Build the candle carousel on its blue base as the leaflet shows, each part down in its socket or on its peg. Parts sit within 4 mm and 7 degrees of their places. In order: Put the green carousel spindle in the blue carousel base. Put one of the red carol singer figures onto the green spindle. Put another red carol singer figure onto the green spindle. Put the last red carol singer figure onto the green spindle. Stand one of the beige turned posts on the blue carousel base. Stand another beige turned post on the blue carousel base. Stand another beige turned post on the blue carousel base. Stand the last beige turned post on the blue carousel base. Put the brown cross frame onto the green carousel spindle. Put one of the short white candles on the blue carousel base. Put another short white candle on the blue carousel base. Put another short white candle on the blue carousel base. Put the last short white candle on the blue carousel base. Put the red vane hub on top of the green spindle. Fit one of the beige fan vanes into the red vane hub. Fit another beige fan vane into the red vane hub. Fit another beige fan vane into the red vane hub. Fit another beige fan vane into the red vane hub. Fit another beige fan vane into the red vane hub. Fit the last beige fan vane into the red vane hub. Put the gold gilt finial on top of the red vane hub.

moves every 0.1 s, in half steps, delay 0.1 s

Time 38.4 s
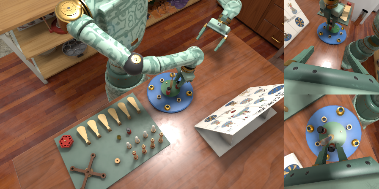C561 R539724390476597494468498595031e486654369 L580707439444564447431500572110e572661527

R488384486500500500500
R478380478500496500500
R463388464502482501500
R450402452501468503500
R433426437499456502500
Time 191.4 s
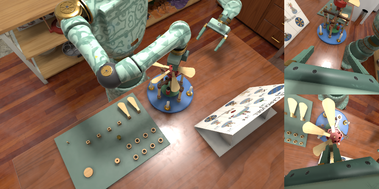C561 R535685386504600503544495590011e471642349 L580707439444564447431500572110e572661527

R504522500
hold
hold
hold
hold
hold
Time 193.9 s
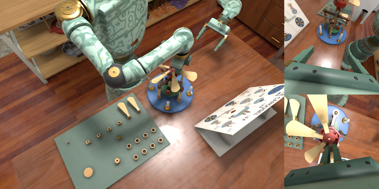C561 R536694386504600502544497590020e471648351 L580707439444564447431500572110e572661527

hold
hold
R498500499
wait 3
R500484500
R498468499
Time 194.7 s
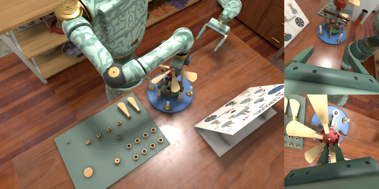C561 R536694386504600502544497590020e471648351 L580707439444564447431500572110e572661527

R490450497
R478442489500496500500
R458456477500478500500
R438478468499458502500
R429500463499438502500
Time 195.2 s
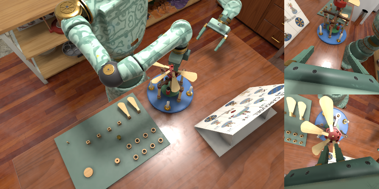C561 R530682383504600502534497594020e464639344 L580707439444563447431500572110e572661527

R427516462501420503500e433492465
R429524463500412504500e432496469
R431526464498412503500e432492474
R431524464496412502500e428490476
R428524464497412501500
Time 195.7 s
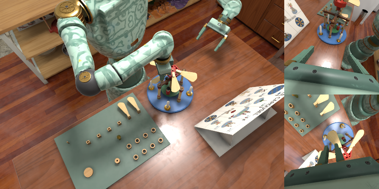C561 R511687373500600502461498592020e445637336 L580707439444563447431500572110e572661527

R428526464499412502500
R431528464499412502510
R435530464497412501500
R436534467497412501500
R438540468497412501500
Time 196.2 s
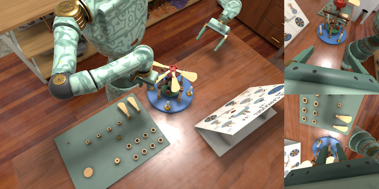C561 R493695363499600500405500533030e425634333 L580707439444564447431500572110e572661527

R442548468497412501500
R446556470497412501500
R448564474498418499500
R451580476498438499500
R455596478500460500500
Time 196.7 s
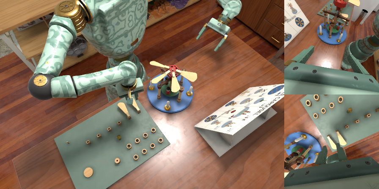C561 R478711355501600498410500456030e410637335 L580707439444564447431500572110e572661527

R466598482500480500500
R480586491
R490564497
R497542498
R500518500
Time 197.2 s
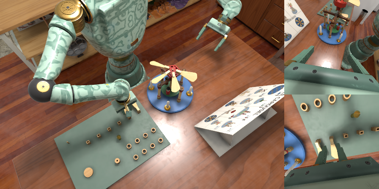C561 R472733352501600499417500445030e409645336 L580707439444564447431500572110e572661527

hold
hold
R500500500
hold
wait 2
R498516499
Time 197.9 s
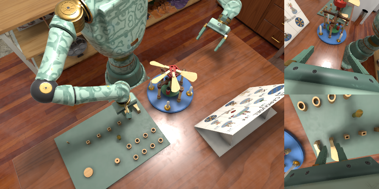C561 R472735352501600499416500445030e409645336 L580707439444564447431500572110e572661527

R498534499
R499542502
R500536500497500501500
R498520499
R499506502
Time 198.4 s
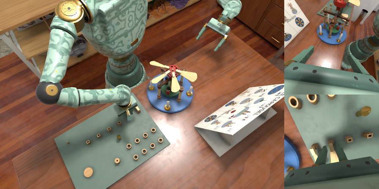C561 R472743352501600498416499445030e412649336 L580707439444564447431500572110e572661527

hold
R499498502500500500470
hold
hold
hold
